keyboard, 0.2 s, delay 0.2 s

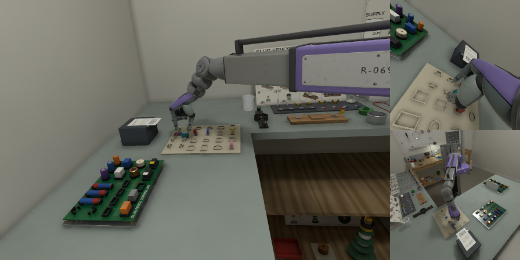R -77 311 800, 0 100 0, -95 0 31, 12, tips 15 26 122, 15 71 123, 6 35 82, -8 29 75, -18 31 67. Base. Camera 376, -4 38 93, 99 10 0

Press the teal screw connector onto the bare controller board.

> d1 f4 w8 z5 middle 0 0 2 ring 0 1 1 little -1 1 1
